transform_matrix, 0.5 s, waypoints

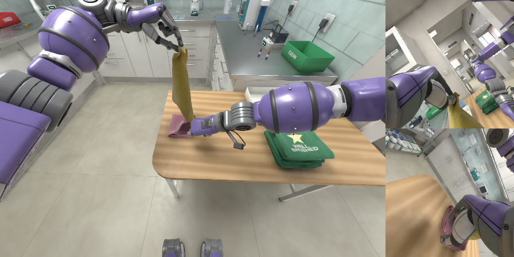R 479 -24 865, 40 9 -91, -3 100 9, 29, tips 15 16 124, 15 77 126, 6 43 74, -10 40 66. L 591 45 1163, -6 -69 -72, 7 72 -70, 0, tips 18 -41 123, 16 -57 125, 6 -45 63, -11 -43 56. Base. Head 0 52. Camera 161 0 1309, 62 0 -78, 0 -100 0
right matrix: -0.915 -0.026 0.402 0.479 0.011 0.996 0.090 -0.024 -0.402 0.087 -0.911 0.865; gripper: 0.029; thumb: 0.015 0.016 0.124; index: 0.015 0.077 0.126; middle: 0.006 0.043 0.074; ring: -0.010 0.040 0.066
left matrix: -0.996 0.065 -0.060 0.591 0.089 0.716 -0.693 0.045 -0.002 -0.695 -0.719 1.163; gripper: 0.000; thumb: 0.018 -0.041 0.123; index: 0.016 -0.057 0.125; middle: 0.006 -0.045 0.063; ring: -0.011 -0.043 0.056
base: 0.000 0.000 0.000
head: -0.002 0.902

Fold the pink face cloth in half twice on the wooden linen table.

right matrix: -0.855 -0.270 0.443 0.499 -0.226 0.962 0.150 -0.002 -0.466 0.028 -0.884 0.848; thumb: 0.015 0.017 0.124
left matrix: -0.996 0.066 -0.060 0.592 0.089 0.716 -0.693 0.046 -0.003 -0.695 -0.719 1.163; thumb: 0.017 -0.056 0.117; index: 0.019 -0.039 0.118; ring: -0.011 -0.043 0.055
